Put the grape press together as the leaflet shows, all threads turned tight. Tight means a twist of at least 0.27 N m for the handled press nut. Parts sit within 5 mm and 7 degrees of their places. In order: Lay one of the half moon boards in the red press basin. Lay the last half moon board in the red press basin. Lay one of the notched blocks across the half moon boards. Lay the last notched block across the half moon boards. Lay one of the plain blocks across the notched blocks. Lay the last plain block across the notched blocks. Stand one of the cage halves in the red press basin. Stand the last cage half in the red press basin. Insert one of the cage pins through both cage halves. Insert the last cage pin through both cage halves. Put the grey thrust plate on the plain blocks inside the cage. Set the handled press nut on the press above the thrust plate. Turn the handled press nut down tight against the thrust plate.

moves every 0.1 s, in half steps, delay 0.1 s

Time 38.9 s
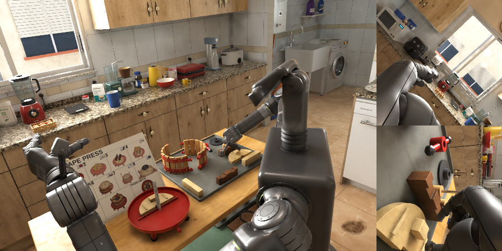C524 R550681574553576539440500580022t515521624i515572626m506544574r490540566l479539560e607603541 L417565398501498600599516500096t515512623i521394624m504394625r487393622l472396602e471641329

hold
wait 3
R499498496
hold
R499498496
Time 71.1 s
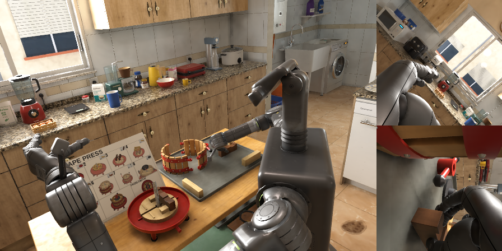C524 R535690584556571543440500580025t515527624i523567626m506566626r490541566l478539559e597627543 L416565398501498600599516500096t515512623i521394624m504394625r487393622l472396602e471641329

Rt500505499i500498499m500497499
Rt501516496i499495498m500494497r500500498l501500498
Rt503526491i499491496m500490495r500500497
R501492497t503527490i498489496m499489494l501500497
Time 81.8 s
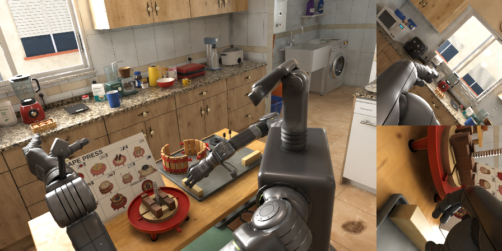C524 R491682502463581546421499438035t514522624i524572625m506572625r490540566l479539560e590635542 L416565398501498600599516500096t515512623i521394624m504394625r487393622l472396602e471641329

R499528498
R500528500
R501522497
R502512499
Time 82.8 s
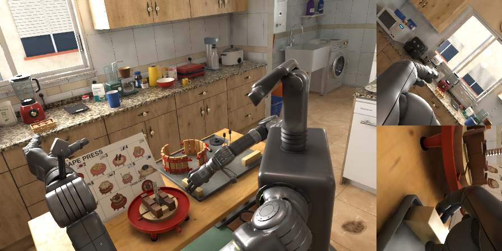C524 R491689501464581546421500439034t515522624i524571626m506572625r490540566l479539560e589638541 L416565398501498600599516500096t515512623i521394624m504394625r487393622l472396602e471641329

Rt500504500i500494500m500496500
Rt500504500i500494500m500496500
Rt500499500i500499500m500496500
Rm500495500
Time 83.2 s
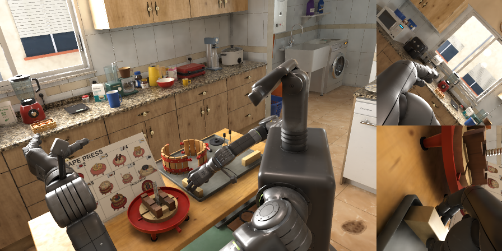C524 R491689501464581546421500439024t515526625i524565626m506566625r490540566l479539560e589638541 L416565398501498600599516500096t515512623i521394624m504394625r487393622l472396602e471641329

Rm500495500
Rt501512497i499493498m500497498r500500499l500500499
Rt502523494i498488497m499494497r500500497l501500497
Rt503530490i498486495m499491495
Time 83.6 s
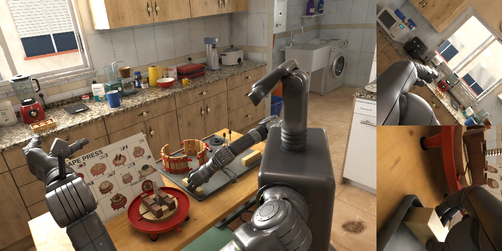C524 R491689501464581546421500439023t515525625i524564625m506563625r490540566l478539560e589638541 L416565398501498600599516500096t515512623i521394624m504394625r487393622l472396602e471641329

Rt503527491r500500497l501501497
R500492500i498485495m500489495r500500497l501500497
R500482500l501500498
R501468496502496499500r500500497l500500498
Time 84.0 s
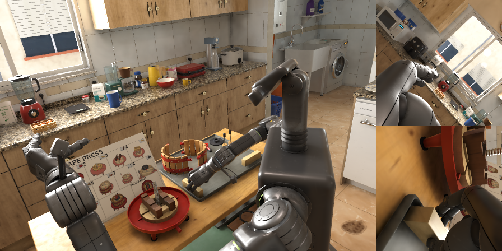C524 R491689501464581546421500439020t515528624i524563625m506564625r490540562l479540556e589638541 L416565398501498600599516500096t515512623i521394624m504394625r487393622l472396602e471641329

R502456489502490499500
R501446478501482502500r500501497l500500498
R502440470501472502500
R500438464500466500500r500501498l500501498
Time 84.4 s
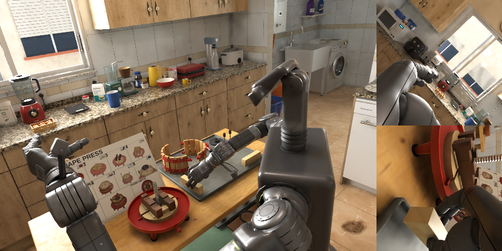C524 R491682500463581545424501435020t515528624i525563625m507564625r490540560l479540554e589635542 L416565398501498600599516500096t515512623i521394624m504394625r487393622l472396602e471641329

R498438460500464500500
R494438460500462500500
R492438460500462500500r500501499l500501499
R490436461500462500500e470478506
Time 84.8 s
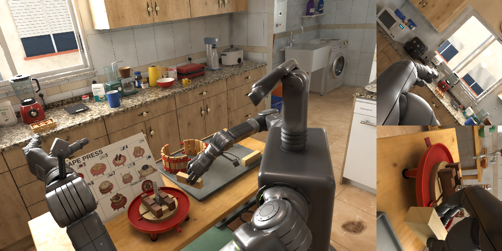C524 R490668491452581533444501417020t515528624i525563625m507564625r490541557l479540552e587629543 L416565398501498600599516500096t515512623i521394624m504394625r487393622l472396602e471641329

R488436462500462500500
R485438463499462498500r499501499
R481438464499462498500
R479438465500462500500
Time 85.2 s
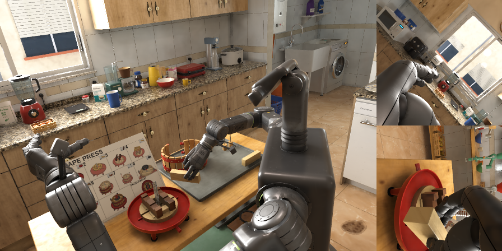C524 R487656483445581519468501405020t515528624i525563625m507564625r490542556l478541551e579626544 L416565398501498600599516500096t515512623i521394624m504394625r487393622l472396602e471641329

R478438468498462501500
R476438468498462501500
R473438472500462500500
R471448472500462500500
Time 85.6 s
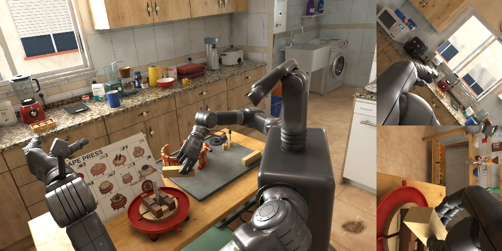C524 R482643475442581503495500400020t515528624i525563625m507564625r490542556l478541551e567625543 L416565398501498600599516500096t515512623i521394624m504394625r487393622l472396602e471641329

R468464475500464500500
R466482476500462500500
R467498478500462500500
R465510481501464502500
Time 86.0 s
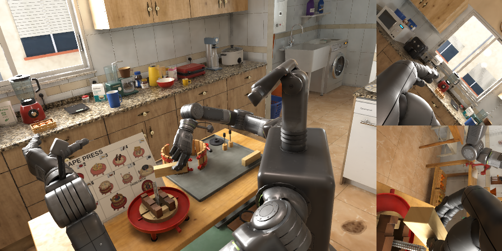C524 R475636469443581487522500402020t515528624i525563625m507564625r490542556l478541551e552625539 L416565398501498600599516500096t515512623i521394624m504394625r487393622l472396602e471641329

R464514483501464502500
R466532487500464500500t505526491r500501500e449512470
R467560491500468500500e459522470
R472578493501474502500e471532472
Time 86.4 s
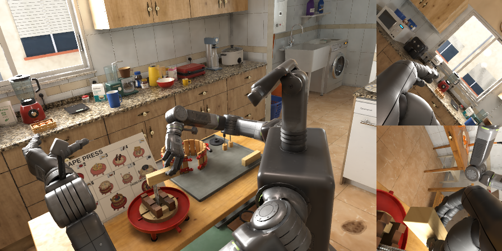C524 R468640465448581473547500412020t515528624i525563625m507564625r490542556l478541551e540628532 L416565398501498600599516500096t515512623i521394624m504394625r487393622l472396602e471641329

R476576494501478502500e476532475
R486560497500486500500
R494542500500494500500
R500524500
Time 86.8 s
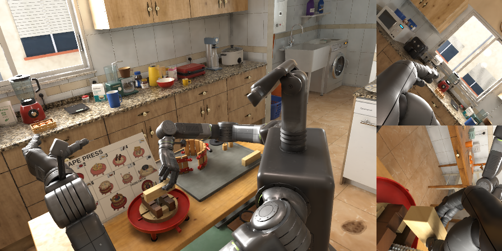C524 R463655463453581465560500420020t516528624i525563626m507563625r490543556l478541551e535634527 L416566398501498600599516500096t515512623i521394624m504394625r487393622l472396602e471641329

hold
R504500501
hold
R503498501
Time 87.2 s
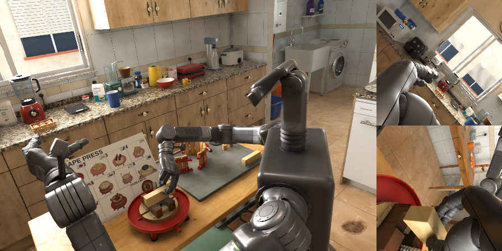C524 R462658463453581465561500420020t516528624i525563626m507563625r490543556l478541551e535636527 L416565398501498600599516500096t515512623i521394624m504394625r487393622l472396602e471641329

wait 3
R504498501
R504498501500498500500
hold
hold
R501508504500502500500
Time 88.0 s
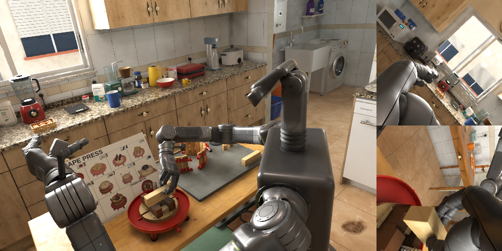C524 R463658463454581465561500421020t516528624i525563626m507563625r490543556l478541551e535636527 L416565398501498600599516500096t515512623i521394624m504394625r487393622l472396602e471641329

R500518506
R502524506500502500500
R501522504
R503518501
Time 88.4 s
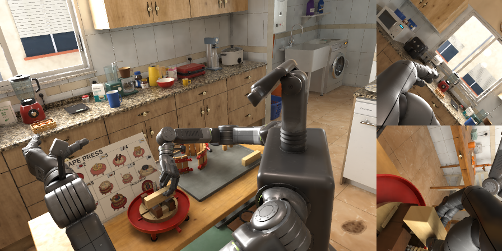C524 R462662464453581465560500420020t516528624i525563626m507563625r490543556l478541551e536637527 L416565398501498600599516500096t515512623i521394624m504394625r487393622l472396602e471641329

R503510501t503526491i497485495m499490496
R502504499
hold
hold
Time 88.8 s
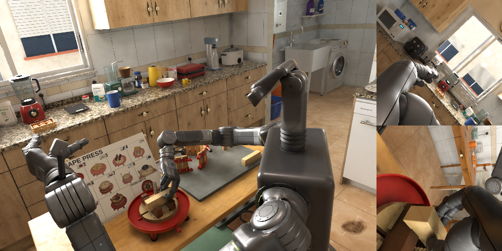C524 R462665464453581465560500420020t516528624i524563626m507563625r490543556l478541551e537639526 L416565398501498600599516500096t515512623i521394624m504394625r487393622l472396602e471641329

R503498501
Rt502520494i498488496m499492497
Rt501507499i499496499m500497499
Rt500499500i500501500m500501500
Rt500499500
Rt500499500i500502500m500502500
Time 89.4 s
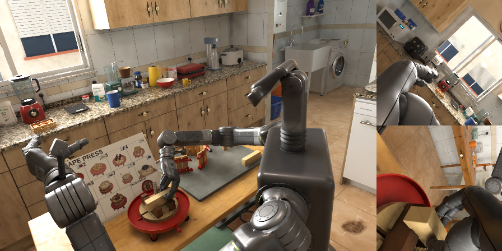C524 R462665464453581465560500420022t515527625i524563626m506564625r490543556l478541551e537639526 L416565398501498600599516500096t515512623i521394624m504394625r487393622l472396602e471641329

Rt500499500i500502500m500503500
Rt500495500i500508500m500506500r500499501l500499501
Rt500495499r500500503l501498503
Rt500497499m500504500r500499504l501498505
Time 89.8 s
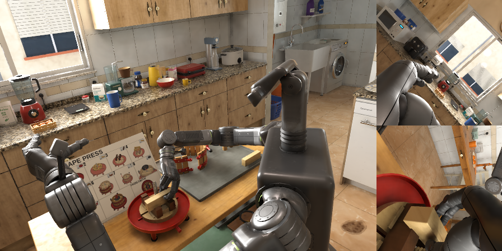C524 R462665464453581465560500420028t515524625i524567626m507568625r490543556l478541551e537639526 L416565398501498600599516500096t515512623i521394624m504394625r487393622l472396602e471641329

Ri499501500r500499503
R503496501t500501500r500497504
R503480501r500498504l500500502
R505464502500502500500
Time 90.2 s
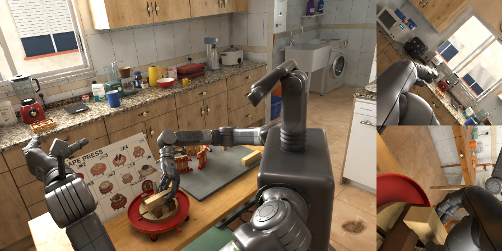C524 R462664464453581465560500420036t515521624i524572626m507572625r490540562l479539556e537639526 L416565398501498600599516500096t515512623i521394624m504394625r487393622l472396602e471641329

R517452511501512496500r500500502l500500502
R532452525504524492500r500500502e533470533
R548460538506536487500l501500502
R559472545507544485500
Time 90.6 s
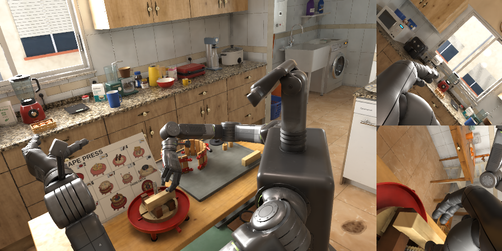C524 R466656468453584472551500414035t515522624i523572626m507572625r490540565l478539558e539635530 L416566398501498600599516500096t515512623i521394624m504394625r487393622l472396602e471641329

R564490549507548483500
R562502548506546481500
R560510549503546480500
R558510549501546480500
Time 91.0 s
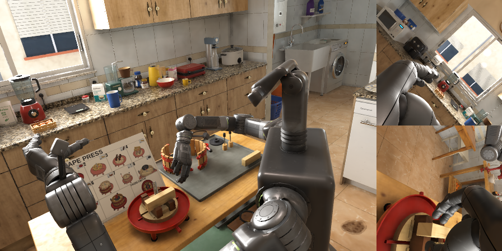C524 R477654477457589489524500403035t515522624i523572626m507572625r490540566l479539559e555630539 L416565398501498600599516500096t515512623i521394624m504394625r487393622l472396602e471641329

R558510549500546481500
R559510551500546481500
R559510551500548481500
R558510549498546482500
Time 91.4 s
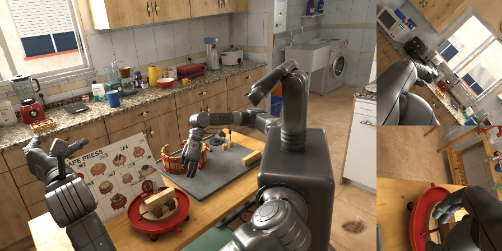C524 R489657488468595502491499400035t515522624i523572626m507572625r490540566l479539559e572626544 L416565398501498600599516500096t515512623i521394624m504394625r487393622l472396602e471641329

R560512549493546481500
R559512551491546482500
R558510554491548482500
R558510554492548484500
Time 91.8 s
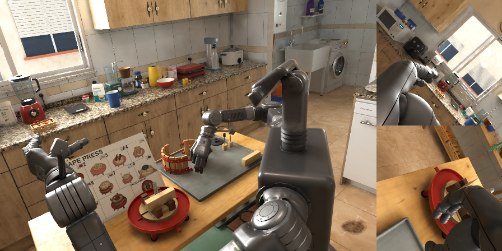C524 R503660500485599507455499411035t515522624i523572626m507572625r490540566l479539559e589621545 L416565398501498600599516500096t515512623i521394624m504394625r487393622l472396602e471641329

R559510551490546484500
R559512553488546485500
R558512554486546486500
R558512554485546488500
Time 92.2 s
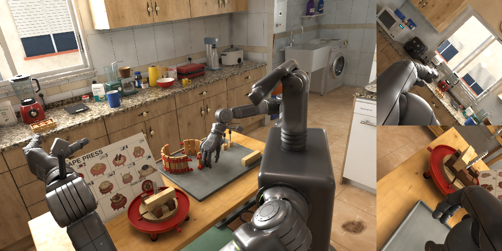C524 R516663511497600502427500431035t515522624i523572626m507572625r490540566l479539559e606612542 L417565398501498600599516500096t515512623i521394624m504394625r487393622l472396602e471641329

R558512554485546488500
R560512555484548491500e561458463
R560512555484548491500
R560512555483548493500
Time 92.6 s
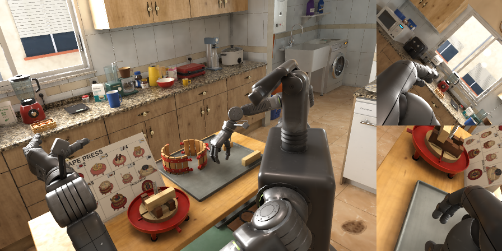C524 R528665522504599491409499459035t515522624i523572626m507572625r490540566l479539559e620601535 L417565398501498600599516500096t515512623i521394624m504394625r487393622l472396602e471641329

R560514555483546493500
R561516557482546496500
R560516555482546498500
R562516554483546500500
